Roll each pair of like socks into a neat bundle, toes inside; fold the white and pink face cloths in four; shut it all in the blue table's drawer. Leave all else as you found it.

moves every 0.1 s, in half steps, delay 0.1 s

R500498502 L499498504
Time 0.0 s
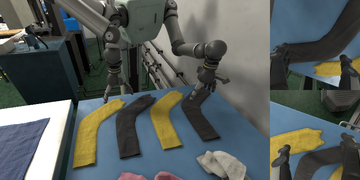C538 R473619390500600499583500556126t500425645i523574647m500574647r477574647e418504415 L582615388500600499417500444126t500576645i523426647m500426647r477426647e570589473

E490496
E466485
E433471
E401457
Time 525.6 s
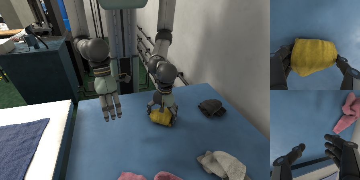C538 R474598340513593465533462413050t500465645i523532646m500533647r477533646e426568439 L527627361500600498405501532095t500558646i523447647m500446647r477445647e538566449

Lt500499499m500502500r500503500
Lt500498500i500501500r500501500
Lt500487500i500507500m500506500r500506500
Lt500478500i500512500m500511500r500511500
Lm500511500
Lt500489500m500507500
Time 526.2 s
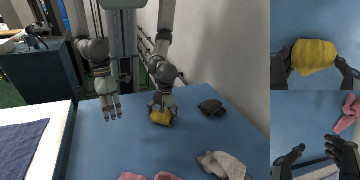C538 R474598340513593465533462413050t500465645i523532646m500533647r477533646e426568439 L527627361500600498405501532076t500547645i523454647m500453647r477453647e538566449

Lt500497500i500504500
Lt500502500m500502500r500502500
Lt500499499i500506500m500505500r500505500
Lt500499499i500505500
Lt500499499
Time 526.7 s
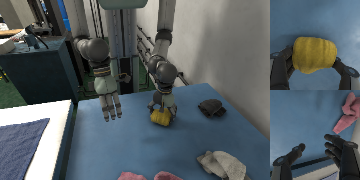C538 R474598340513593465533462413050t500465645i523532646m500533647r477533646e426568439 L527627361500600498405501532065t500542645i523460647m500459647r477459647e538566449

Li500503500m500503500r500503500
Li500503500
hold
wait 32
L514498516500496500500
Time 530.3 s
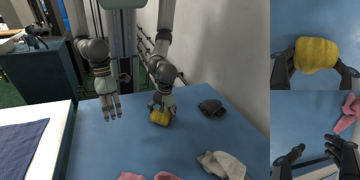C538 R474598340513593465533462413050t500465645i523532646m500533647r477533646e426568439 L527627361500600498405501532062t500542645i523463647m500462647r477462647e538566449

L527498532500492500500
L533498540500490500500
L533498540500492500500
L531498539500492500500
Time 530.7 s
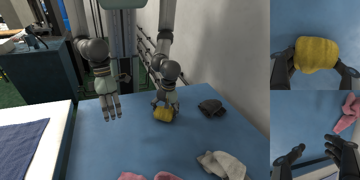C538 R475598340513593465533462413050t500465645i523532646m500533647r477533646e426568439 L534627368500600498404500526062t500542645i523464647m500462647r477462647e542567456

L533498538500490500500
L531498537500490500500
L531500539500490500500
L531498539500492500500
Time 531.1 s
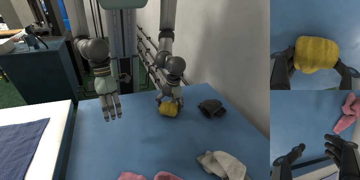C538 R474598340513593465533462413050t500465645i523532646m500533647r477533646e426568439 L541627376500600498402500519062t500542645i523464647m500462647r477462647e545568464

L531498537500492500500
L534498536501490498500
L536500535501490498500
L535500532500490500500
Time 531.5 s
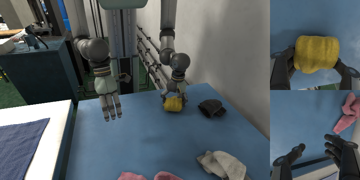C538 R475598340513593465533462413050t500465645i523532646m500533647r477533646e426568438 L548627384501600498401501512062t500542645i523464647m500462647r477462647e547568471

L535498532500490500500
L535498532498490499500
L535500532498490499500
L519498522
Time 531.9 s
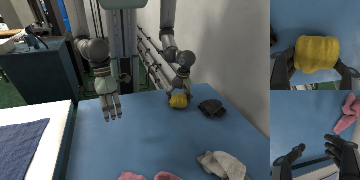C538 R475598340513593465533462413050t500465645i523532646m500533647r477533646e426568438 L556627390500600497400501505062t500542645i523464647m500462647r477462647e546568478

L506498508
hold
hold
hold
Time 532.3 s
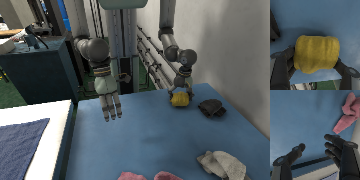C538 R475598340513593465533462413050t500465645i523532646m500533647r477533646e426568438 L557627391501600497400501504062t500542645i523464647m500462647r477462647e546567478

hold
L513498514500496500500
L530498529500490500500
L536498535500490500500
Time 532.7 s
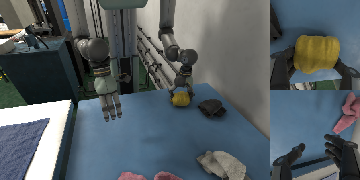C538 R475598340513593465533462413050t500465645i523532646m500533647r477533646e426568438 L560627394501600497400501501062t500542645i523464647m500462647r477462647e546567481

L535498532498490499500
L538500529498488499500
L541500525501488498500
L542498520501488498500
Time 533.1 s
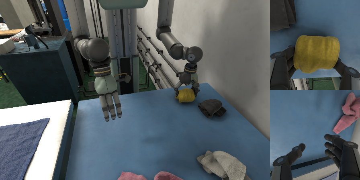C538 R475598340513593465533462413050t500465645i523532646m500533647r477533646e426568438 L568627400501600497400501492062t500542645i523464647m500462647r477462647e543567484

L545498516500488500500
L545498516500488500500
L545498516500486500500
L546498514500486500500
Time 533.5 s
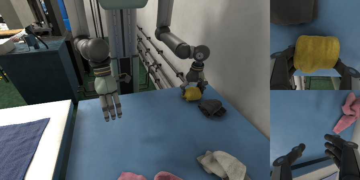C538 R475598340513593465533462413050t500465645i523532646m500533647r477533646e426568438 L578627403501600497401501483062t500542645i523464647m500462647r477462647e541567483

L544500514501488498500
L525500509501494498500
L509498505
hold
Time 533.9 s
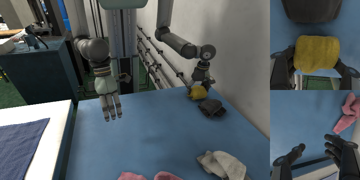C538 R475598340513593465533462413050t500465645i523532646m500533647r477533646e426568438 L584627405502600497403501478062t500542645i523464647m500462647r477462647e541567481

hold
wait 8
Lt500501501i500499500m500499500r500499500
Lt500512503i500487502m500488502r500488502
Lt500524503i500473502m500474502r500474502
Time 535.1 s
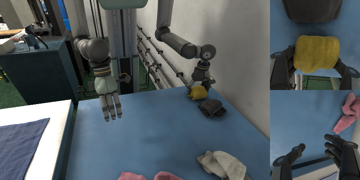C538 R475598340513593465533462413050t500465645i523532646m500533647r477533646e426568438 L585627405502600497403501478067t500544645i523461647m500460647r477460647e541567481

Lt500529500i500469500m500471500r500470500
Lt500526498m500479499
Lt500516497i500486498m500486498r500487498
Lt500507498i500492498m500492498r500492498
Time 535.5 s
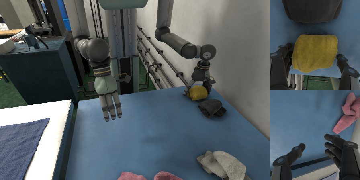C538 R475598340513593465533462413050t500465645i523532646m500533647r477533646e426568438 L585627405502600497403501478125t500573646i523431648m500431648r477431648e541567481

Li500495499r500495499
hold
hold
hold
Lt500501500
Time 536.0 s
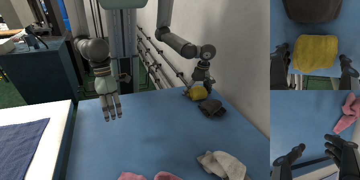C538 R475598340513593465533462413050t500465645i523532646m500533647r477533646e426568438 L584627405502600497403501478126t500576645i523426647m500426646r477426647e541567481

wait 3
L499476502
L500452500
L499444502
L498444501
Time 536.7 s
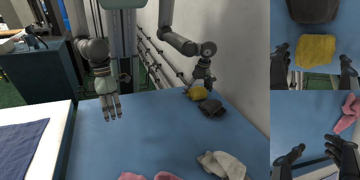C538 R475598340513593465533462413050t500465645i523532646m500533647r477533646e426568438 L585620405502600497403502478126t500576645i523426647m500426646r477426647e549566485

L498446501e553490510
L498448501e550490507
L498468501e530494504
hold
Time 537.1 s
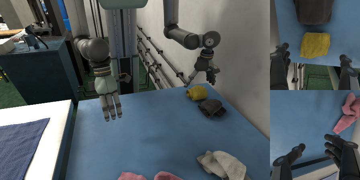C538 R475598340513593465533462413050t500465645i523532646m500533647r477533646e426568438 L584609405502600497403502478126t500576645i523426647m500426646r477426647e558564487

L499498502
L499498502
L498496499500502500500t500498500i500502500m500502500r500502500
L491492481499512498500t500495500i500505500m500506500r500505500
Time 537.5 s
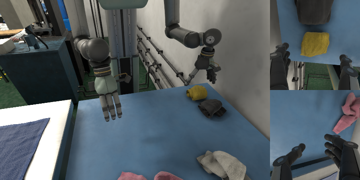C538 R475598340513593465533462413050t500465645i523532646m500533647r477533646e426568438 L584609405502600497403501478126t500576645i523426647m500426646r477426647e558565487

L486488461497522497500t500492500i500508500m500509500r500508500
L482488452495528497500t500490500i500510500m500510500r500510500
L480488451495528497500t500490500i500511500m500511500r500511500
L481486454495528497500t500492500i500511500m500511500r500511500
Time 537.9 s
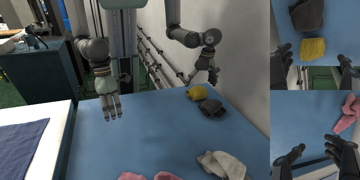C538 R475598340513593465533462413050t500465645i523532646m500533647r477533646e426568438 L582607397503600494400503494112t500566646i523436647m500437647r477436647e559565481

L481486454495530497500t500493499i500511500m500511500r500511500
L481486454495528497500t500494499i500511500m500511500r500511500
L481488454495528497500t500494499i500511500m500512500r500511500
L481488454495528497500t500493500i500511500m500512500r500511500
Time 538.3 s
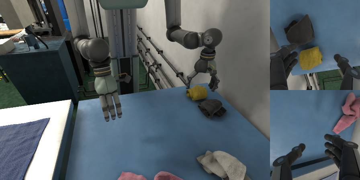C538 R475598340513593465533462413050t500465645i523532646m500533647r477533646e426568438 L578604386505599490401506515091t500558645i523449647m500450647r477449647e558566474

L482488452495528495500t500491500i500511500m500512500r500511500
L482490450493528494500t500490500i500512500m500512500r500512500
L483494448493528494500t500490500i500510500m500505500r500510500
L482496445493528494500t500490500i500505500m500505500r500505500
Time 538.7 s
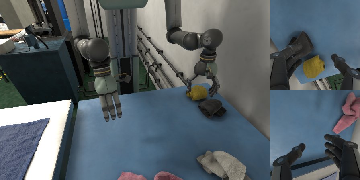C538 R475598340513593465533462413050t500465645i523532646m500533647r477533646e426568438 L574603375506599485407511536069t500550645i523462647m500464647r477462647e556567466

L483498446493528494500t500490500i500503500r500504500
L484498444493528494500t500490500r500502500
L483496446493528494500t500499500i500502500
L483496448491526494500t500491499i500506499m500506499r500506499
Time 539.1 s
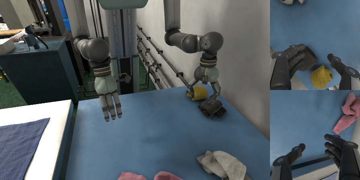C538 R475598340513593465533462413050t500465645i523532646m500533647r477533646e426568438 L571602362507598480417517554056t500539645i523466647m500466647r477467647e552566457

L483496446491526494500t500498500i500501500m500501500r500501500
L482496445494528492500i500501500
L483496448494528492500t500498500i500498500r500498500
L483496446493528494500m500498500r500498500
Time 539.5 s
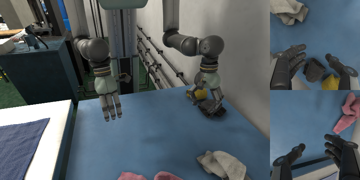C538 R475598340513593465533462413050t500465645i523532646m500533647r477533646e426568439 L567602349507596474431524569051t500537645i523468647m500468647r477468647e548565450

L486496444493526494500
L489498441492526492500
L492498436490526489500
L493498434492526490500
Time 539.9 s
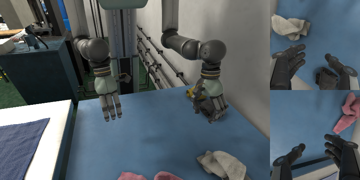C538 R475598340513593465533462413050t500465645i523532646m500533647r477533646e426568439 L565602336507594468448531580051t500535645i523467647m500467647r477467647e545563441

L493498434492526492500
L493498434492526492500
L493498434490526489500
L495498434490526489500
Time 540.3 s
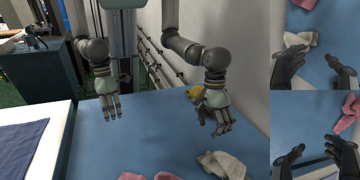C538 R475598340513593465533462413050t500465645i523532646m500533647r477533646e426568439 L563602321506592462467538586051t500535645i523467647m500467647r477467647e543559431

L495498441492524492500
L495498464495516495500
L498498491
L499496502
